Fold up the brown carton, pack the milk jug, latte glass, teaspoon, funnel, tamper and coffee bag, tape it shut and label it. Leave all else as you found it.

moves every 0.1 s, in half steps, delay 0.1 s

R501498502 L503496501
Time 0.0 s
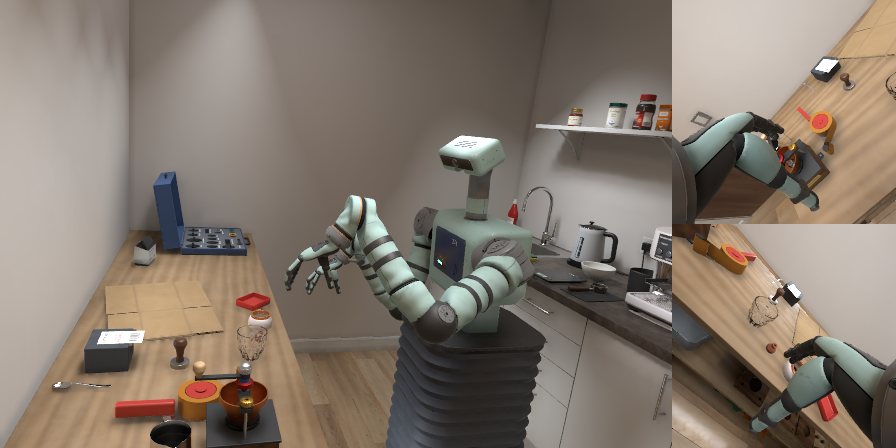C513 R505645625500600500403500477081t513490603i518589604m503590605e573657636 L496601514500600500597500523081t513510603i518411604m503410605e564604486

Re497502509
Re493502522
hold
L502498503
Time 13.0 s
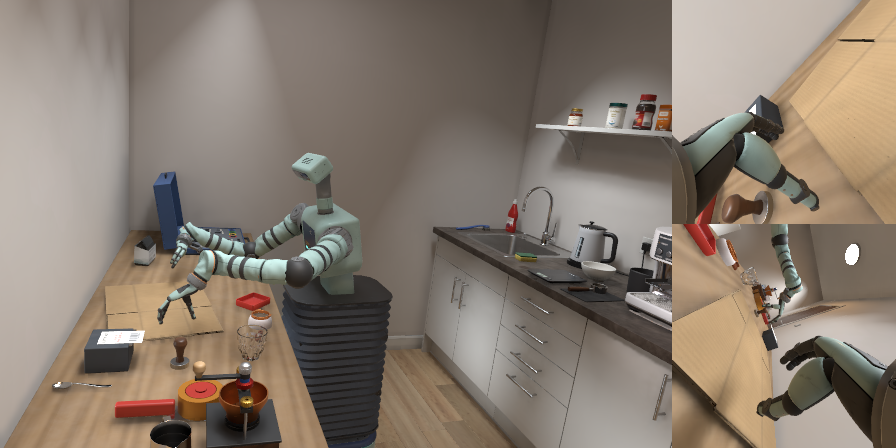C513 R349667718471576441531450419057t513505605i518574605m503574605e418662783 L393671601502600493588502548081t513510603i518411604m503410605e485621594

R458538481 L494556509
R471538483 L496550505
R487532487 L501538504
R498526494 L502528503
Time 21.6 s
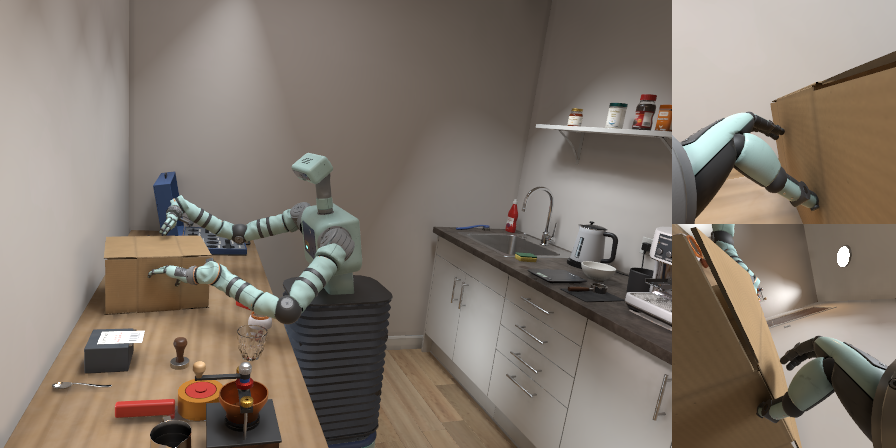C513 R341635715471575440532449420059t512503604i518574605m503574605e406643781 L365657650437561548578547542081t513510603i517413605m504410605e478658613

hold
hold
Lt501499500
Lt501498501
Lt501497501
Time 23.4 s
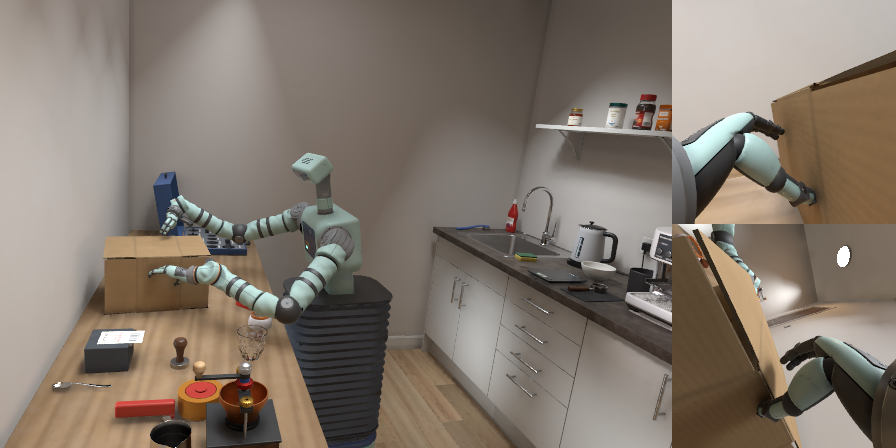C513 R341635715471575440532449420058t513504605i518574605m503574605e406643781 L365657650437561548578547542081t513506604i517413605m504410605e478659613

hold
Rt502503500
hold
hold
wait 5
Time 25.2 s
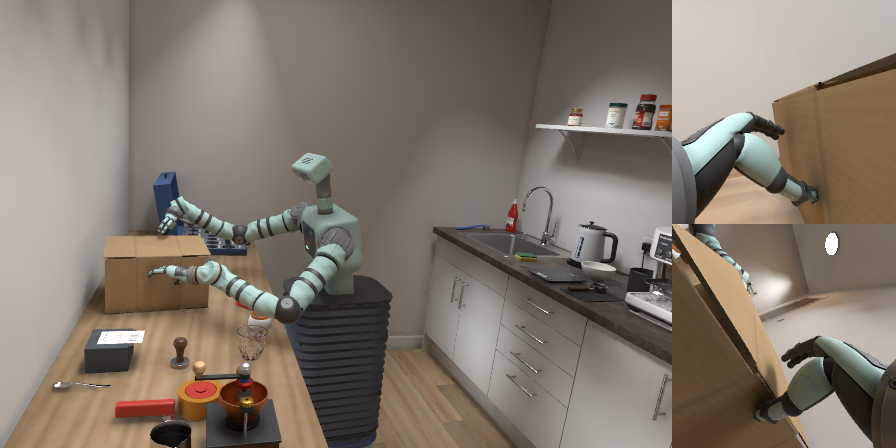C513 R340635715474575439519442421073t514497605i518583606m503582605e407643781 L365656650437561548578547542081t516506603i517413605m504410605e478659613

R488498503486522476500t500490496 Lt497503500
R488498503487522475500t500494497
R488498503487520475500t500498498 Lt497503500
R489498505487520475500 Lt498502500
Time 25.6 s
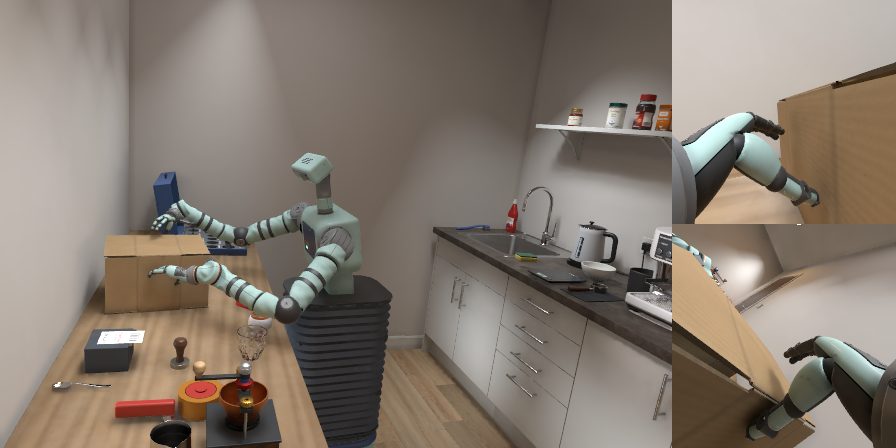C513 R336635716479573435491433427081t513484600i518589604m503589605e408647782 L365657650437561548578547542081t514509603i517413605m504410605e478659613

R489498505489522476500t500502500e505514494
R491498504487522477500t498504501e507514493
R489498502486522476500t498506502e506510498
R488500503487520475500t502507503
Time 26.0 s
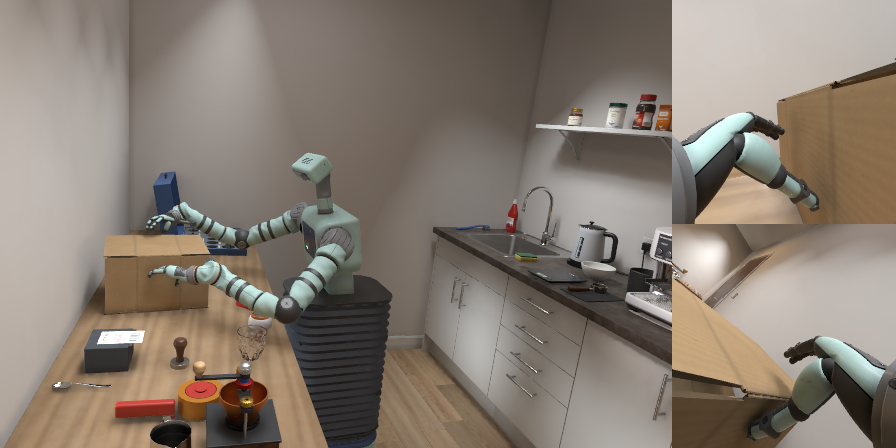C513 R333635717482571432466431437081t512486601i518589604m503589605e410650783 L365656650437561548578547542081t513510603i517413605m504410605e478659613

R488498503489520476500t504507503
R488498503489522476500t505506502
R491498504487522475500
R491498504487522475500
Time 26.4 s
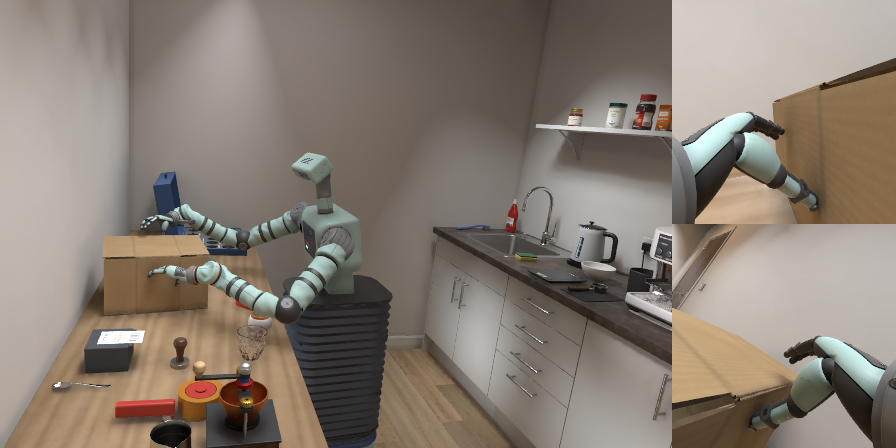C513 R330636717485568428443435450081t515492603i518589604m503589605e411651784 L365657650437561548578547542081t512510603i517413605m504410605e478659613

R491498504489520476500t501502500
R488498503489520476500t502502500 Lt501500500
R488498503487522475500t502501500
R491500504487522475500t501500499 Lt502500500
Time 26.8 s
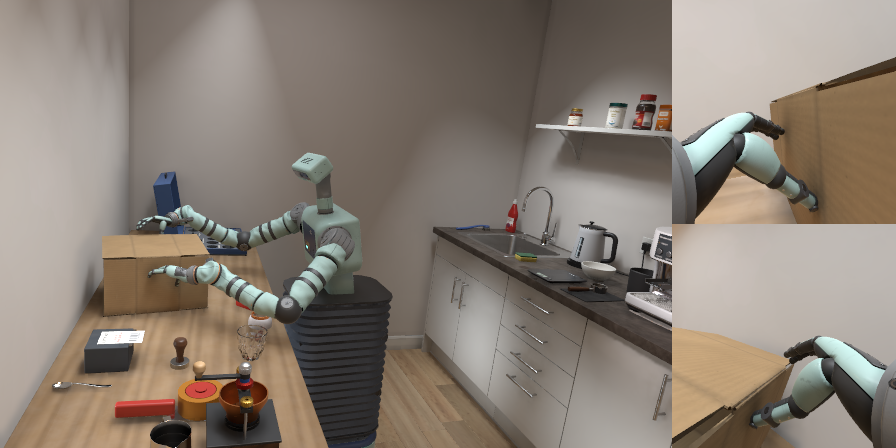C513 R326636718486564424424444467081t515494603i518589604m503589605e411652785 L365657650437561548578547542081t512511603i517413605m504410605e478659613

R500514507488518479500t498500500 Lt502500500
R511530509491514484500t503500500
R520544508496506491500t503500500 Lt503500500
R526556509499496496500t503500500
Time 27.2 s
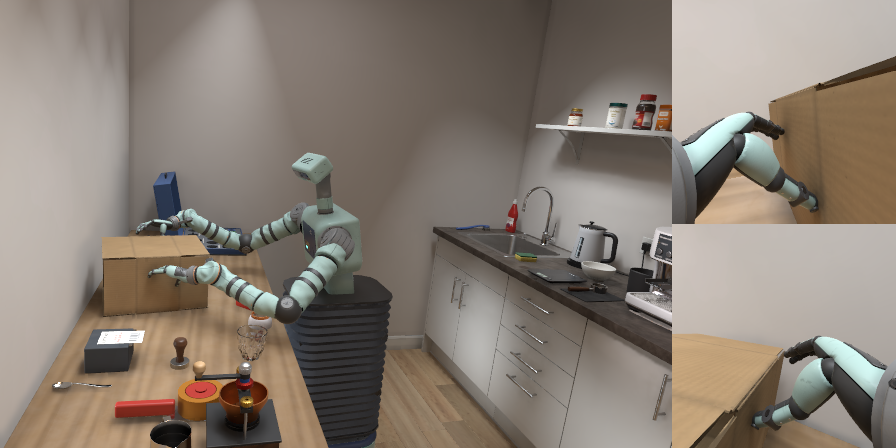C513 R327641720486561422415452478081t513494603i518589604m503589605e413655786 L365656650437561548578547542081t511511603i517413605m504410605e478658613

R524554503500484500500 Li501498499
R519540496500474500500t499500500 L501496502
R516512491500480500500t503499500 L500488507
R514484488 L500478510502500499500t504499500
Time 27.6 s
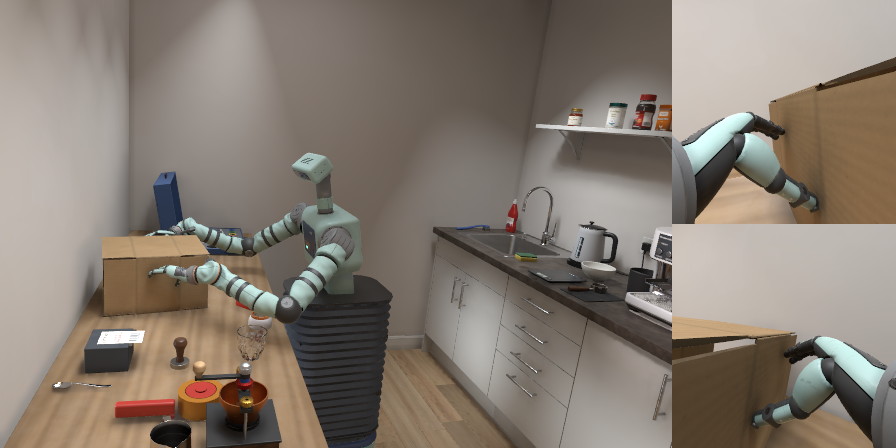C513 R332652720497561421418453467081t513494603i518589604m503589605e416659787 L365656650437561548578547542081t512511603i518414605m504410605e478658613

R517462489505500489500t501500500 L503462508505502489500
R521450488510502479500i502501500 L509450506510502479500t507498501i502496499
R522446490511504473500t503501500 L512446504514504474500e475430471
R522446490511504470500t507500500 L514448503514506471500t508499501i503497499
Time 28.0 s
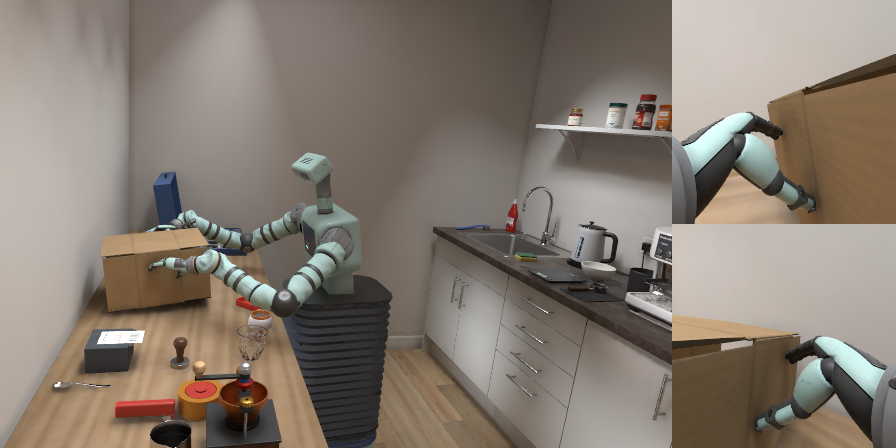C513 R335644719504565424414464464081t508493602i515589604m503589605e414655790 L366649651444565552583536543081t509510603i515411604m504410605e475652610

R522450490513504469500t507500500i504501500 L514450500513504469500t509500500
R525456490513504469500t509500500 L514454500515504468500t510501500i504499500
R526460492511504470500t505501500i505501500 L516458501515504468500t510500500
R524462493511504470500t509501501 L517462503513504469500t511500500i505499500
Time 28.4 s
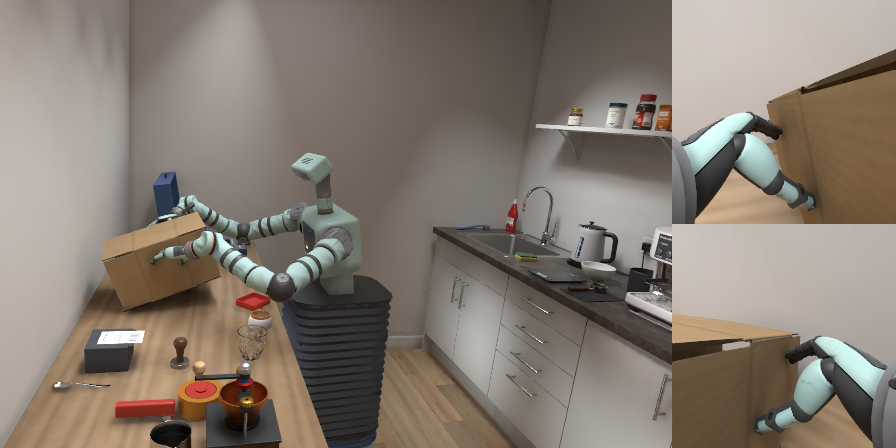C513 R340634718520570432407492465081t508492602i516589604m503589605e407641792 L370638650464570561590508543081t510509603i515410604m504410605e471634604

R524466493511506470500i505501500 L514466503511506470500i505500500
R524470493511506470500t507501501 L514468503513506469500t511501499i505501501
R524476493510504469500t509502501 L517472503513504469500t509501499i506502501
R526480492510504469500t508502500 L517478503513504469500t507500499
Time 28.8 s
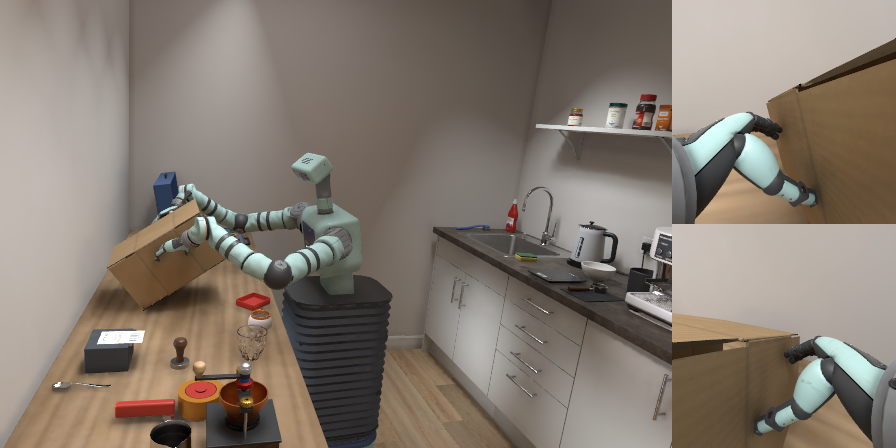C513 R345629718535570438407517468081t508491602i518589604m503589605e404631792 L374633649483570569590483540081t514508603i517408603m504410605e468625604

R526484492511506470500 L515482504512504468500t502499500i505503502
R526490492511506470500 L516484506512504468500t504499500i504504502
R527494494510504469500t509502501 L516490506511506470500t504500500i504505502
R527498494510504469500 L516494506511506470500t504500500i504505502
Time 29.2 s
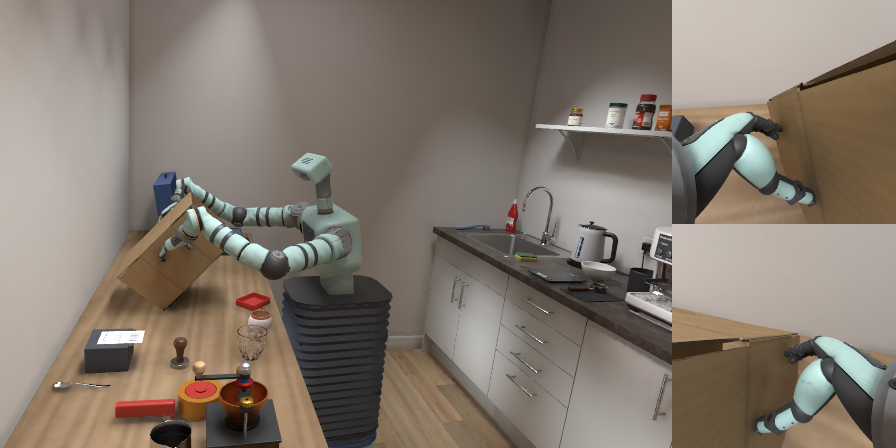C513 R350627718549565442413541473081t508492602i519591604m503589605e402624790 L377630648501566575584459535081t512506603i518408603m504410605e465618605

R527502494510506469500 L516498506512506468500t501500500i504506503
R530506494510506469500i502499500 L519502506510506469500t505500500
R531512496510504469500 L519506506510506469500i504507503
R531516496510504469500i502499500 L519510506510506469500t505499500
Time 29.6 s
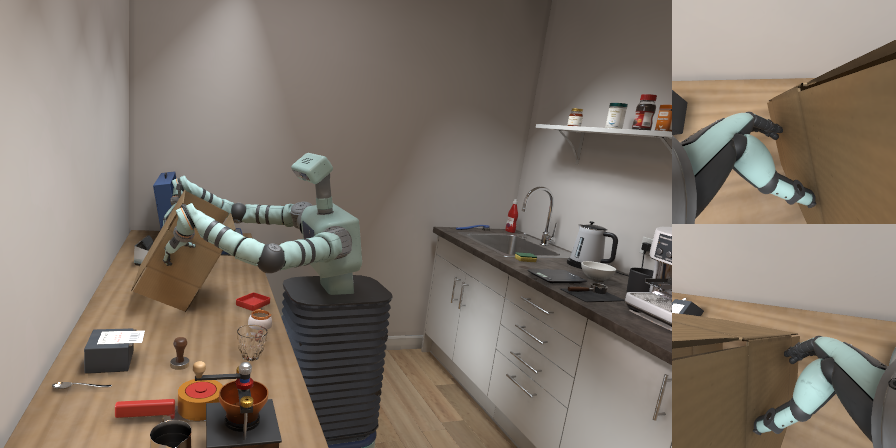C513 R355629718560558445423560479081t509491602i518590604m503589605e402620789 L381631648516559579574440530081t512508603i517409604m504410605e463615608

R530522494510504469500 L520516508510506469500t504499500i505506502
R531528496510504469500i502498501 L520520508510506469500t503498500i505507502
R531534496509504467500t507503501 L518528509510506469500
R531538496508506470500t506503501 L518534509511506470500t503498500
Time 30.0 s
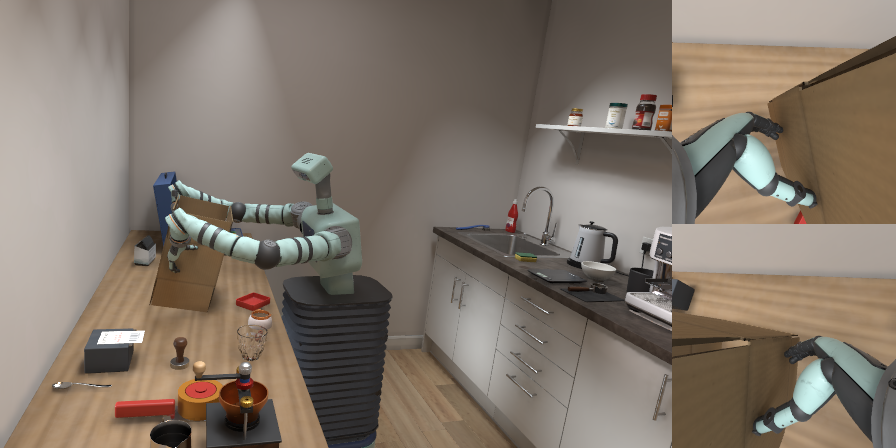C513 R361635719573544448442580487081t510490602i517589604m503589605e402620787 L385636647533545583555420522081t512508602i518409604m504410605e458614612

R528538495507504475500 L518536509509506477500t504498501i505508503
R523534494506502484500i504499500e501524487 L514532510506504484500
R514520493504502492500i504498500 L510520510t500498501
Rt508505501 L507508510503504498500t503498501
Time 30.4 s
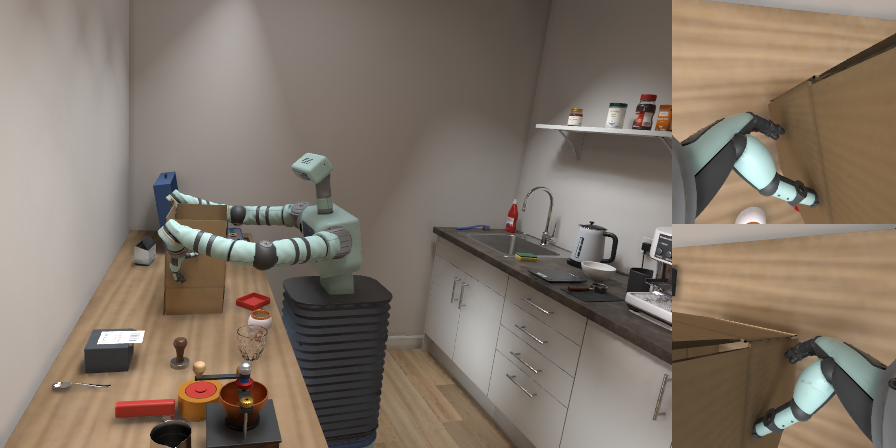C513 R365642720577536448453588492081t509488601i517589604m503589605e402624787 L388642647539538584545412519081t514508602i518414605m504410605e456616614

R508502490i503496501 Lt502498500i504503501
Rt507506502i503494502 L501500509504502499500t501499500
Rt504506502i503493502 Lt502499500i504502501
Rt507505501i503491502 L504500509i504501500
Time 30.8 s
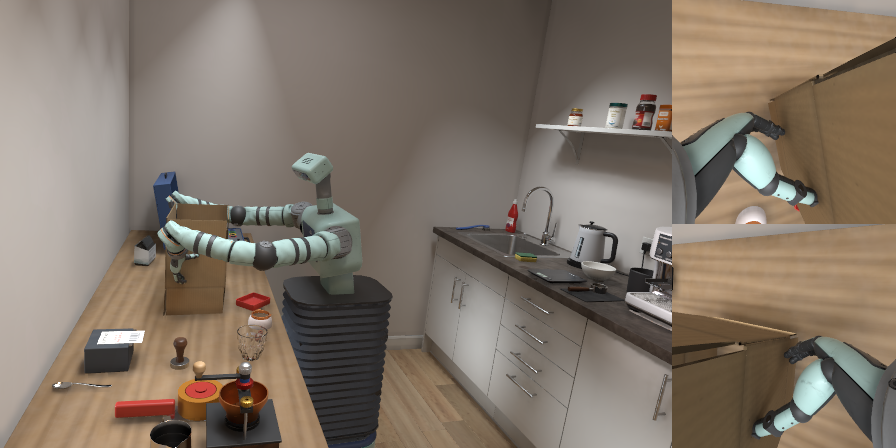C513 R365643720577536448453588492081t509488601i517587604m503589605e402624787 L388643647540537584544412518081t514508602i518414605m504410605e456616614

Rt508505501i503490502 Li505500500
Ri503490503 Lt501499500i505499500
Rt507504501i503488503 Lt503499500i505498500
Rt504504501 Li505497499
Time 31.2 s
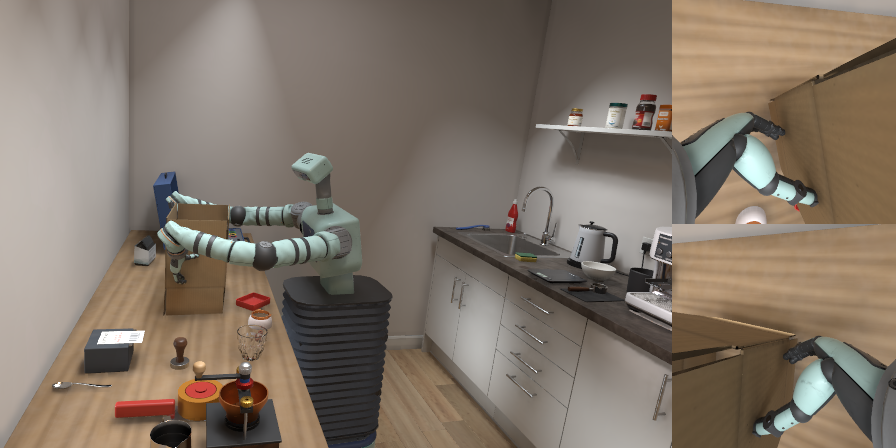C513 R365643720577537448453588492081t509490601i517585605m503589605e402624787 L388643647540537584544412518081t514508602i518414605m504410605e456616614

Lt500498500
R504496499 L504500502i505497499
R500494514497500499500i504492501 L508500487t503499501i505496499
R498492526495496503500t503500502 L511496478503506505500t501502501
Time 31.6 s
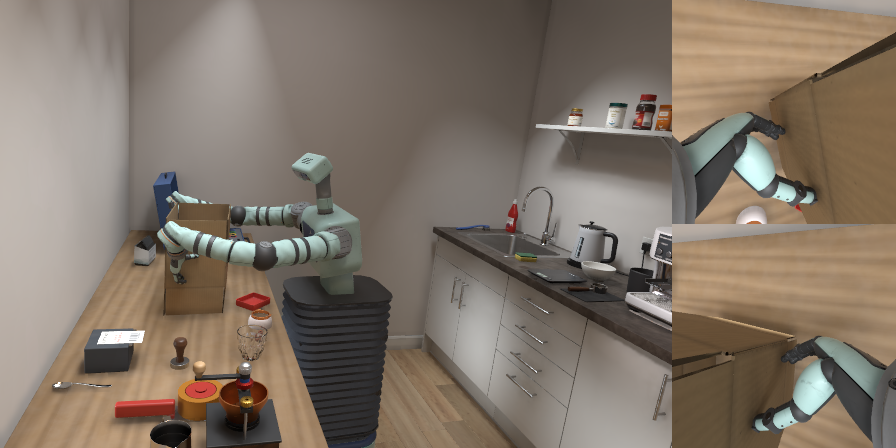C513 R365643720577537448453588492078t512493602i518578607m503589605e402624787 L388643646540537584544412518081t514506602i520414605m504410605e456616614

R498488526492488513500t498497501i501500500 L511488478502514513500t497503501i499497499
R499484520489480520500t500497501i499512499 L510484483500520522500t498503500i496500500
R499482513487478523500t501498500i498514498 L507482488501522526500t500502500
R500482510487478523500t501499500i498511498 L505480489500524529500t500501500
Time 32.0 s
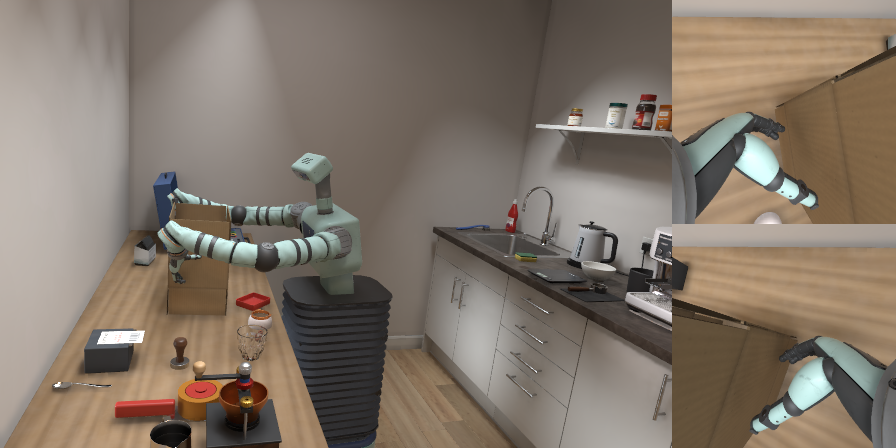C513 R364641725578541454446582481081t512490603i520581606m503589605e403624790 L390641642545541579556418511081t513509603i520410604m504410605e458616612

R500480510487476523500 L504482492500524529500i499500500
R501480509487476523500i499502499 L505482494501522526500t499500500
R501480509487478523500 L505480494501522526500
R501482509485478525500 L506480491500524529500
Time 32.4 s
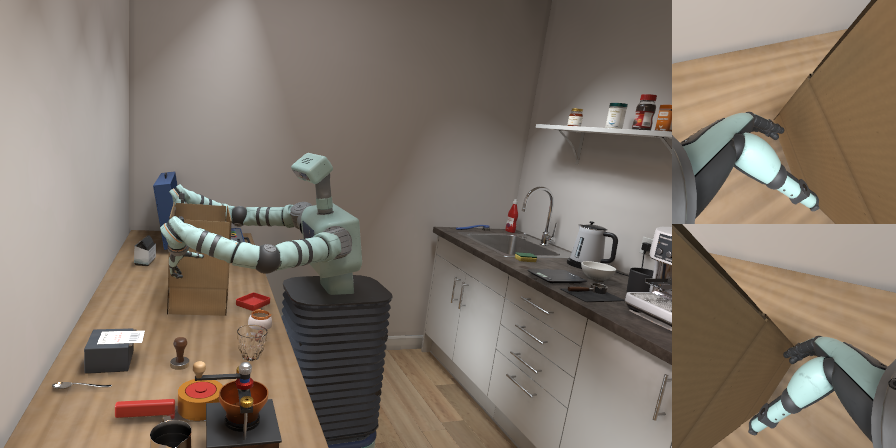C513 R363637727577551463437568462081t513490603i518588604m503589605e403625791 L390638640548551571573432499081t513510603i518411604m504410605e459617611

R501482509485476525500 L506480491502524528500
R501480509487476523500 L504482492501522526500
R501480509487478523500 L504482492501522526500
R502480511487478523500 L507482493501524526500
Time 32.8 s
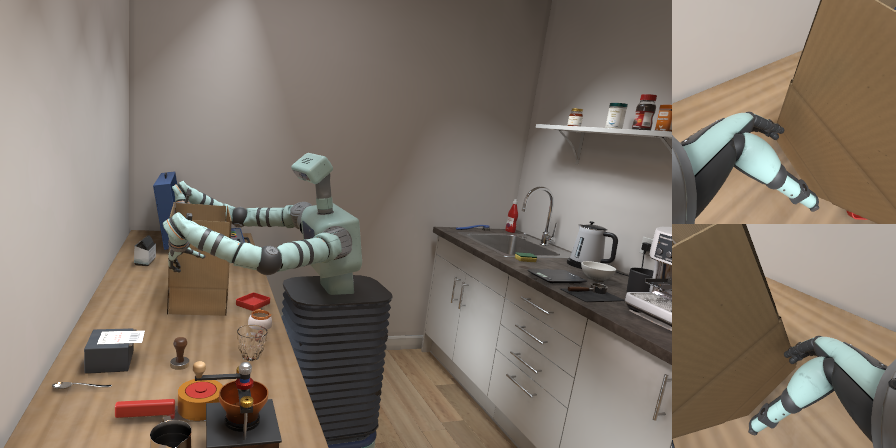C513 R362634730572563471434548442081t513490603i518589604m503589605e403626792 L391634637548563561586451483081t512510603i518411604m504410605e461618610

R502480511487478523500e499510488 L507480493500524529500
R502482511487478523500 L507480493500522529500
R504482509487476523500 L508480494501522526500
R507480507487476523500 L509480496501522526500
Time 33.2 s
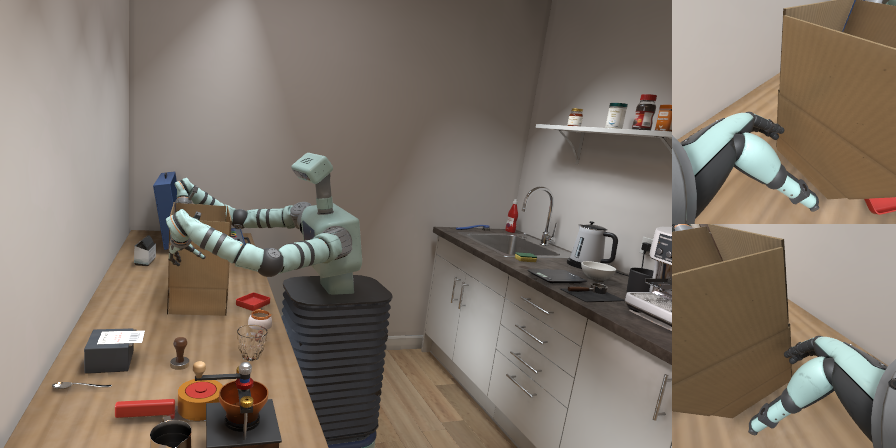C513 R362630732564573476439529426081t513490603i518589604m503589605e404628792 L392630635543573553590470467081t512510603i518411604m504410605e462619608

R509478506487478523500 L512480499501524526500
R509478506487478523500 L513480501499524527500
R511480505487476523500 L513478501500522529500
R512480507487476523500 L513478501502522528500
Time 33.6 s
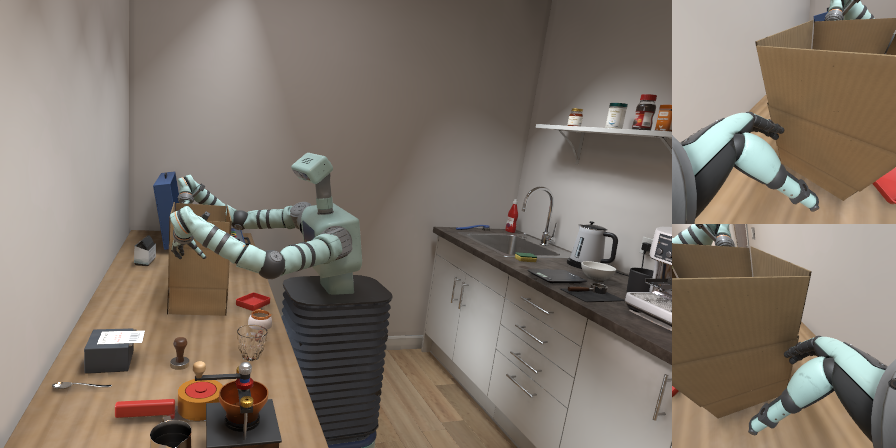C513 R363626733554581478450510414081t513490603i518589604m503589605e404630792 L394627634535582546587490451081t512510603i518411604m504410605e463621607

R512478507487478523500 L513480501501524526500
R511478505487478523500 L513480501501524526500
R511480505487476523500 L514480500501522526500
R512480507487476523500 L514480500501522526500
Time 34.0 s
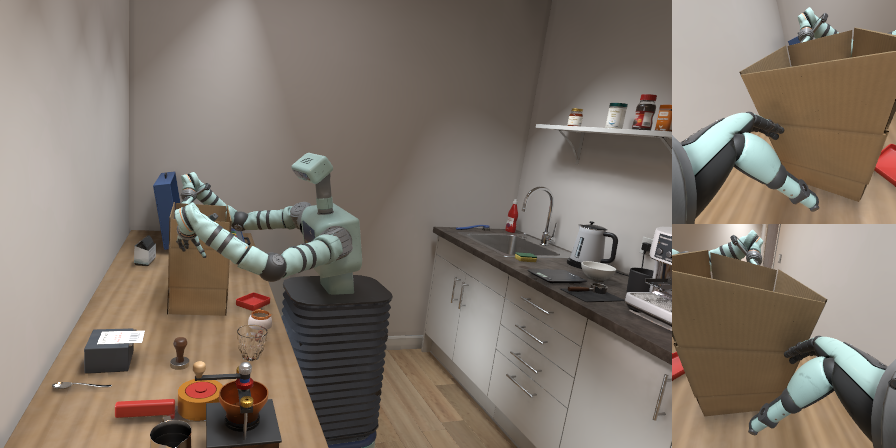C513 R365623734543587478463495407081t513490603i518589604m503589605e404631792 L395623634527587541578505438081t512510603i518411604m504410605e464622607

R512480507487478523500e498508487 L514478500501524526500
R512480507487478523500e499508484 L513478501501524526500
R512480507487476523500 L513480501500524529500e491510508
R512480507487476523500 L514480500500522529500
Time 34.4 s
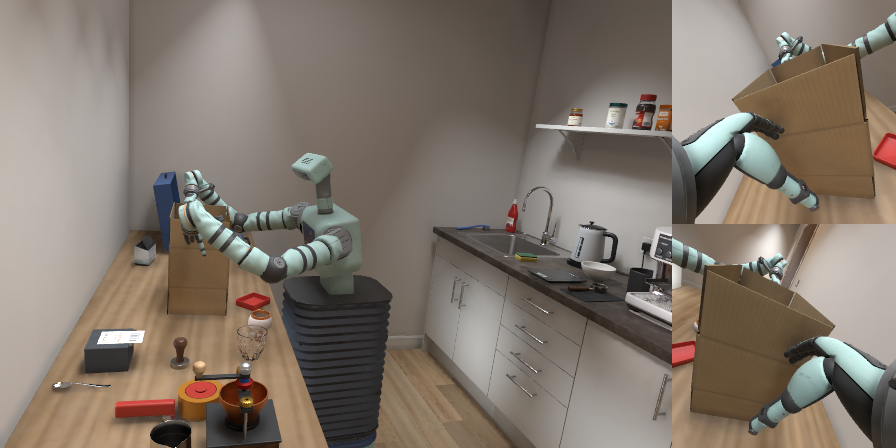C513 R366619736531592475483480404081t513490603i518589604m503589605e404632790 L397619634515592537563520425081t512510603i518411604m504410605e465623607

R512480507487476523500 L514482500501522526500
R512478507487476523500 L513480501501524526500
R512480507487478523500e498494501 L513480501501524526500
R512480507487478523500e501494504 L514480500499522527500
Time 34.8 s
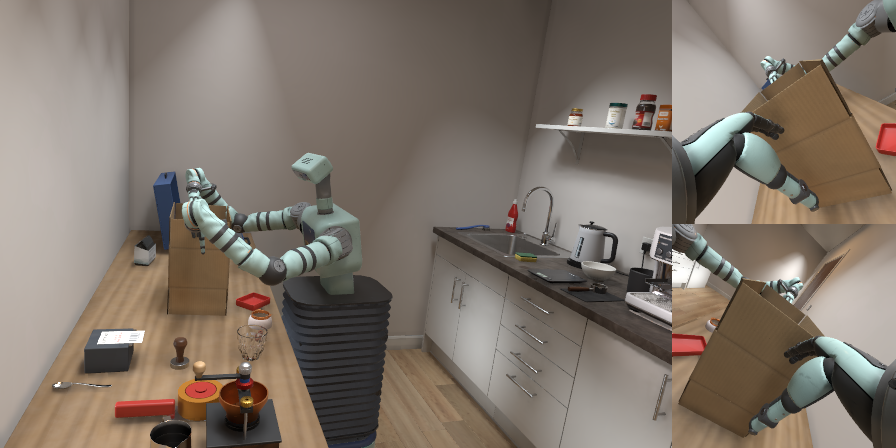C513 R368615737519594470506468405081t513490603i518589604m503589605e404633790 L399616634501593536543532416081t512510603i518411604m504410605e464625607

R510480508487476523500e499494503 L514480500499522527500
R509484506488482518500e498494501 L510484500502518521500
L504492499501508509500
hold
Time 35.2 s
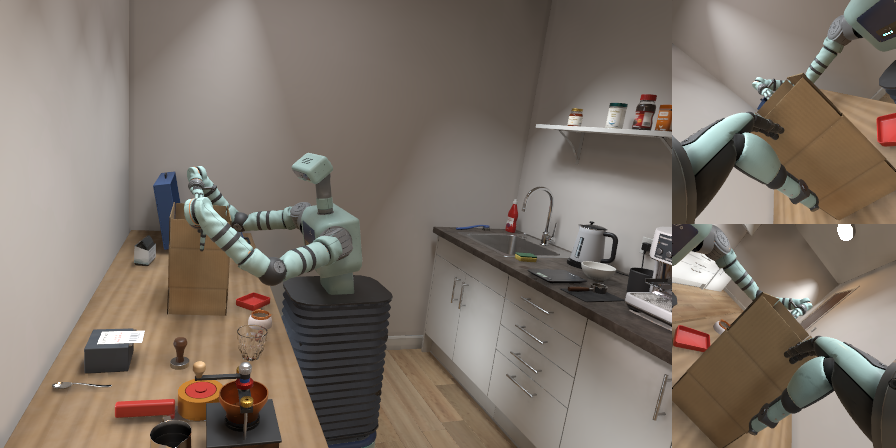C513 R369612738509593463524462411081t513490603i518589604m503589605e404631791 L401612633490593536524538411081t512510603i518411604m504410605e464625608

hold
hold
R511494478501500502500 L506494523500502500500
R520490455 L507490546
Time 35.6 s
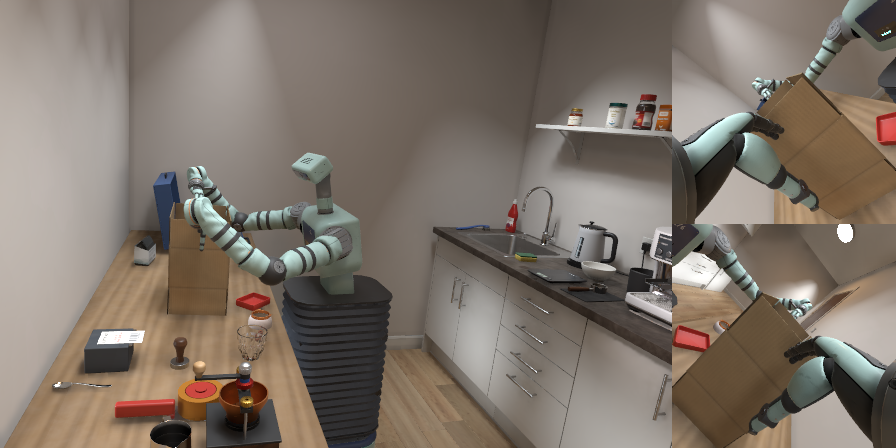C513 R370612736509593464524463410081t513490603i518589604m503589605e404632790 L401612635490593536524538410081t512510603i518411604m504410605e464626608

R522494446506502501500 L500496553494502499500
R519504446508502502500 L496504554491500497500
R517514450509500503500e496508459 L493512553489500498500
R515524451512498504500m501503500e499512460 L491524550489500498500
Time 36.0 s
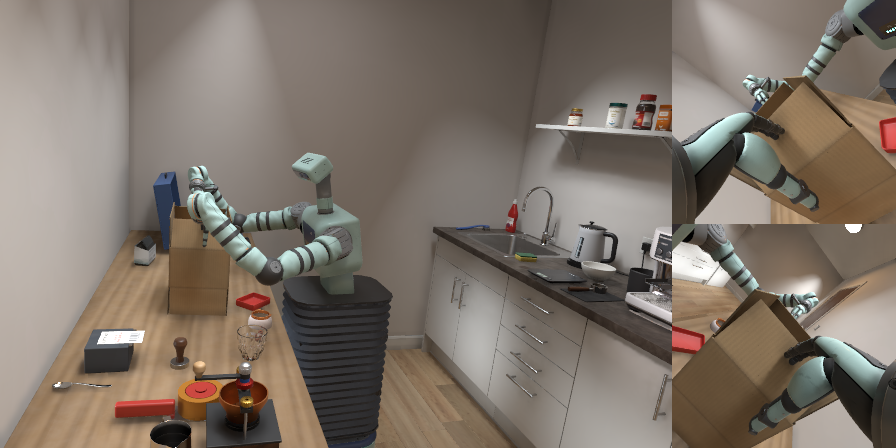C513 R373612726508594468524467409081t513490603i517588604m503587605e403632785 L400613645492594532524533409081t512510603i518412605m504411605e461626610

R514534457514500503500m501505500e500514468 L492536544486500497500i499498499
R511544463517500503500e502516474 L492544534482500495500
R506552477522498504500m501505500e503514483 L494550523479500495500e488518518
R503556491525498505500m501502500 L498554511477500494500e493516512
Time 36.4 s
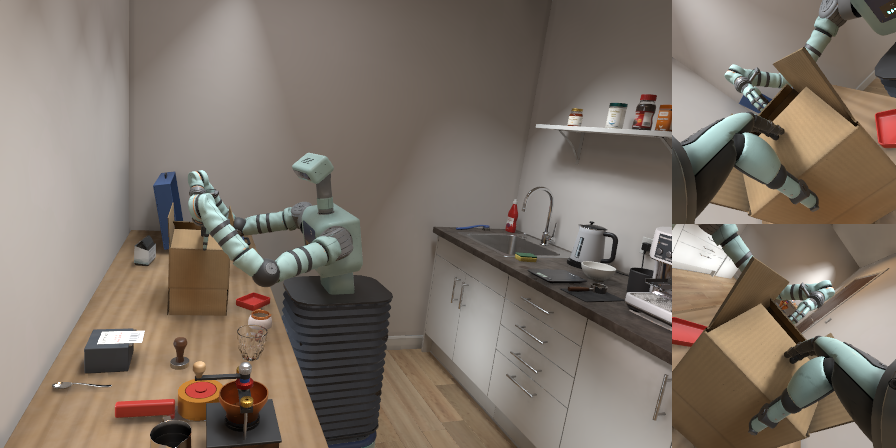C513 R376622717505598480525480405081t513490603i518589604m504592605e404636778 L398622654494598520525521405081t512510603i517413605m503410605e458630615

R499552506526500506500 L501554497474500494500m500500501e499510503
R496546519526500506500m500497501 L506548484473500492500e504502495
R495534528529500507500m500495502 L509534474471500493500
R493522532532502507500i500496502m499493502e494466531 L508522470468500493500i501500500m501504501
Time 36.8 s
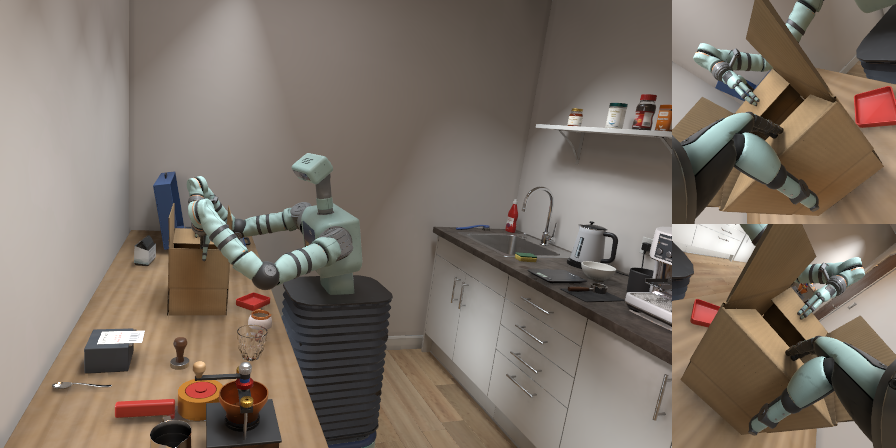C513 R375632720500600499526499403081t513490603i518593602m504596604e404636781 L399632651500600501525501403081t512510603i517410604m503406605e459631614

R495510528526502506500i500494502m499492502e495464528 L508510473472500495500m501505501
R497504524521500505500i500493503m499491502 L508502480479500495500i501502501m500506501
Ri500492503m499490502 L505498489488500496500m500506501
Ri500491503m500490501e499492506 L502496496497500499500m500507501
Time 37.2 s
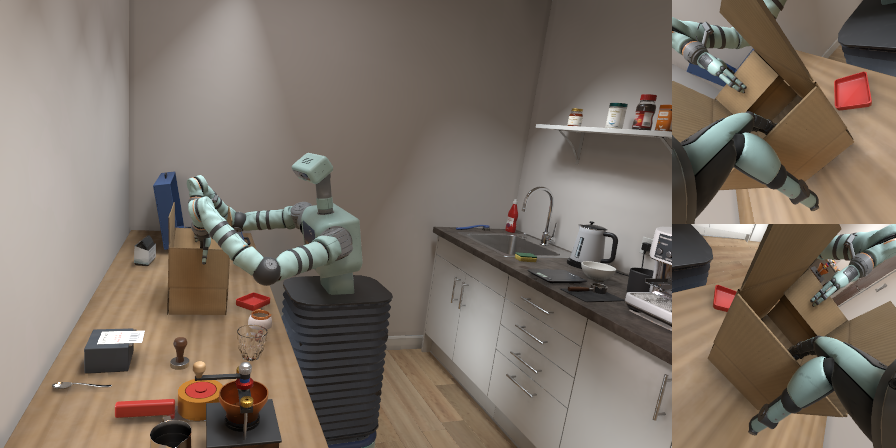C513 R374633724496599514525514404081t513490603i518593603m504594605e403630785 L400634646504599486525485404081t513510603i518409604m503407605e459627612

R502496499494500499500m500490501 L501494504507500503500i500503501
R503492491483500497500i500492503m500490501e502510499 L497490514518500505500m500507501
R506482481475502495500e503516491 L496480522526500506500i500503501m500507500
R507470475471502493500e502518482 L496470527529500507500
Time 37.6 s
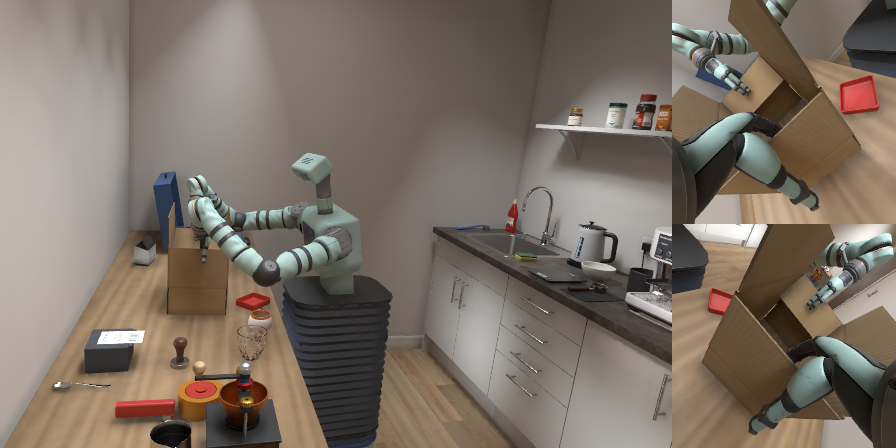C513 R374631721499600502525503403081t513490603i518585605m504584606e403631786 L399632650501600498525498403081t512510603i518412604m504412605e459629613

R509456474471500493500i500499500m499499500e500508478 L498456526529500507500i500499500m500503500
R508444480474500494500i500502499m499502500e496496481 L497444521526500506500
R505434489482500495500i500505499m500505500e493478486 L499434513518500505500m500497500
R503436498489500498500i500507498m500506500e490466490 L502436506511500502500m500496500
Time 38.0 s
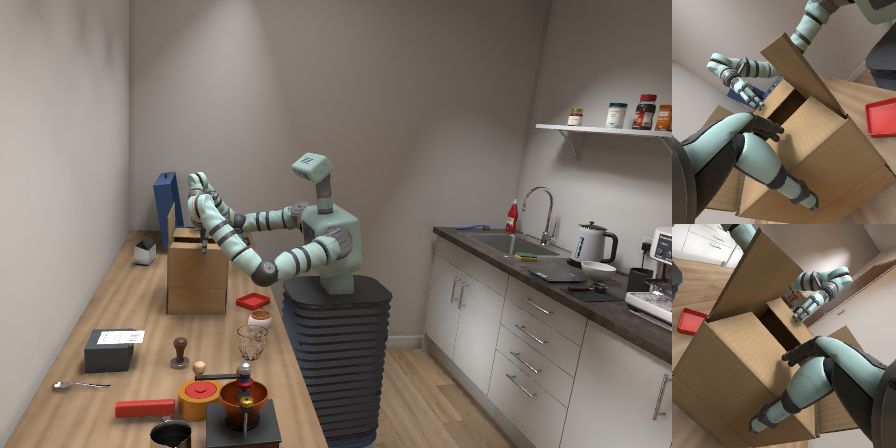C513 R376620716504599484525483405081t513490603i518584606m503585606e402630782 L398620655496599516524517405081t512510603i518411604m503415605e457628615

R503458501494500499500 L504458502m500496500
L503484501501500502500
hold
hold
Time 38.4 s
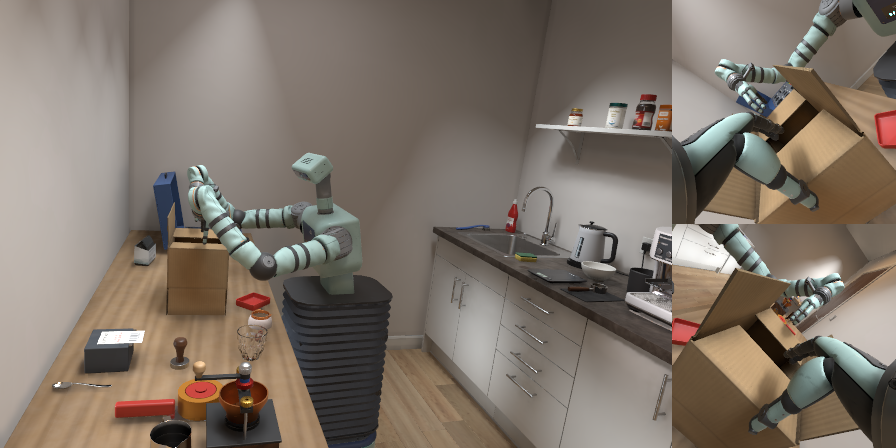C513 R376615716504598482525481405081t513490603i518589604m503589606e402627782 L398615655495598519524519405081t512510603i518411604m503411605e456625615

R503498501 L503498501
hold
R507490500499500503500t500509501i500495501m500495499 L501488504502492499500t500495501i500505501m500505500
R513478498501500504500 L495474511504476495500t500490501i500511501m500511500
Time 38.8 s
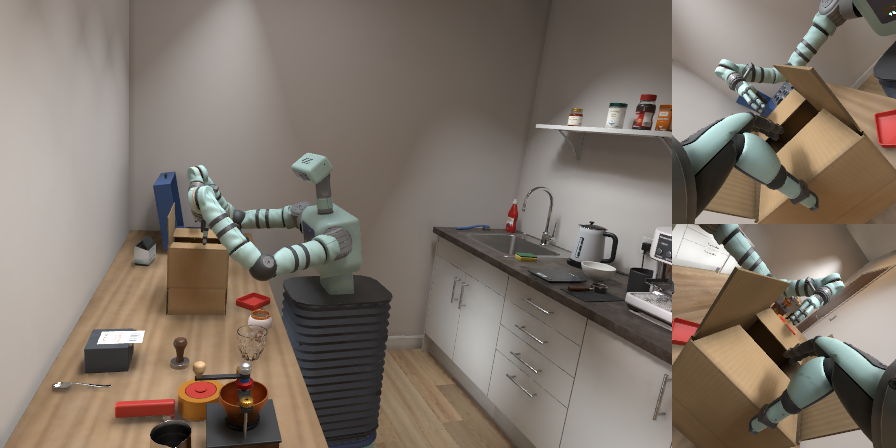C513 R376614716504598481525481405081t513492604i518588605m503588606e402627782 L397615655495598519527520406081t513509604i518412605m503412605e456624615

R515468497502500506500i500495501 L493464515504466492500t500488501i500512501m500512500
R517466496500500507500t500505500i500495500m500495500 L492460513506464491500t500497500i500503500m500499500
R518466498500502507500t500505500i500495500m500494500 L492460513506466491500t500488501i500506501m500502500
R518468498500502507500t500506500i500496500m500494500 L493462515504466492500t500498500i500501500m500503500e491484508
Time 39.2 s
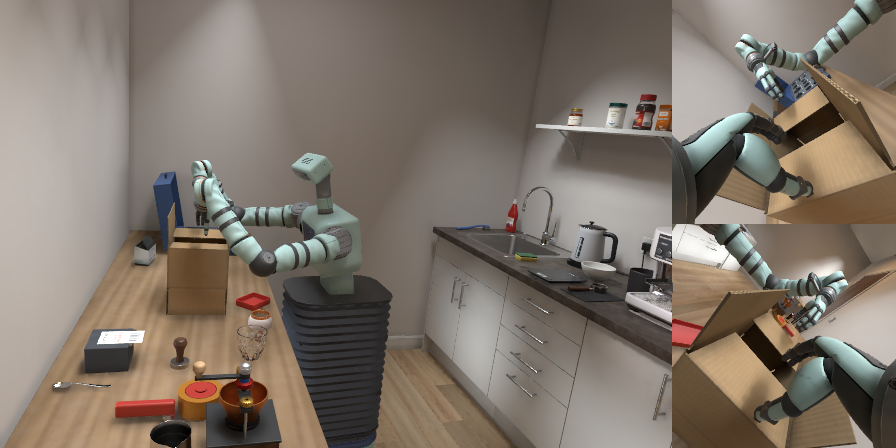C513 R379608715499598482525483405067t513501604i518580605m503581605e401622782 L395607658497598522552520417066t513499605i518422606m503419606e456620615

R517468496500500507500t500506500i500496500m500494500 L491462516504464492500t500497500i500503500m500504500e493482507
R517468496500500507500t500506500i500496500m500495500 L491462516506464491500i500501499m500505500
R517468496501500509500t500505500i500496500m500495500 L492462513506466491500t501487500i500507500m500505500
R518468495503502508500t500505500i500496500m500495500 L492462513504464492500t500500499i500500499m500502500
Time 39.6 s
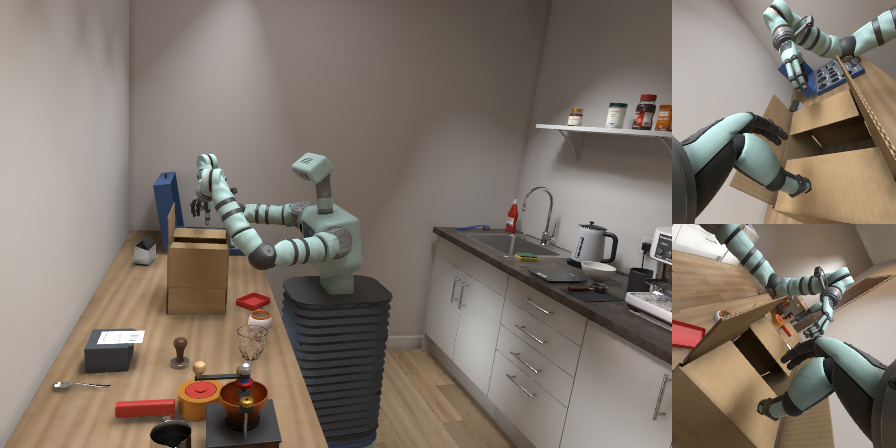C513 R382601714492598483526485405055t513508604i517575605m503575605e401617782 L393599661497597525574519435055t513493605i518427606m504425605e455614615

R525470495501502509500t500504500i500496500m500495500 L486468515504464492500t500492500i500506500m500504500
R533476492500500510500t500504500i500496500m500495500e499492491 L480474514505466494500t499506500i500497500m500499500
R541482489501500512500t500504500i500495500m500495500e498496487 L473482514504466492500m500499500
R551486487503502515500i500495500m500495500 L466492514506464491500
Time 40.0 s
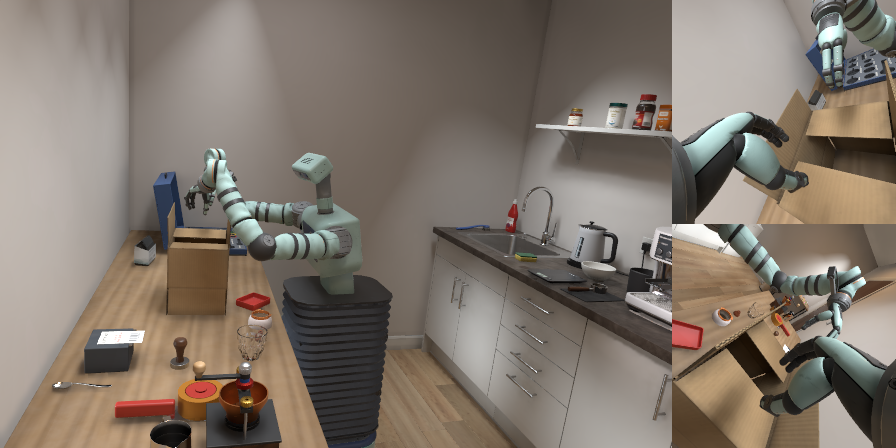C513 R388596712484597484526488404045t513512604i517570605m503569605e401614781 L387593664497596527590515458054t512493605i518427606m504426606e454607617

R558490485501502516500t500503500i500495500m500495500 L461496514506464491500i500499500
R562492484501502516500t500503500i500495500m500495500 L460496515505464494500
R562490484502502518500t500504500i500495500m500495500 L460498515504464495500
R561490483501500516500i500495500m500495500e500484486 L460500515504466492500
